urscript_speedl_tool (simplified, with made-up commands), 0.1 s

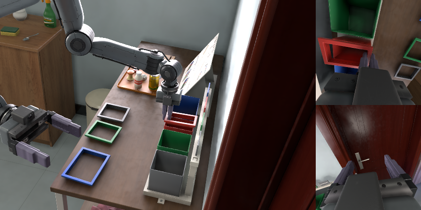R -162 510 529, 90 4 -43, -44 0 -90, 94. L 114 861 1094, 2 100 -10, -97 5 22, 10. Base. Camera 1797, 5 59 80, 100 -9 0

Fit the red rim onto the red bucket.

right: speedl(in_tool([0.000, 0.000, 0.000, 0.00, 0.00, 0.00]), a=5)
right: rq_move(0)
left: speedl(in_tool([-0.001, 0.002, 0.025, 0.00, 0.00, 0.00]), a=5)
left: rq_move(254)
set_base([0.000, 0.000, 0.00])
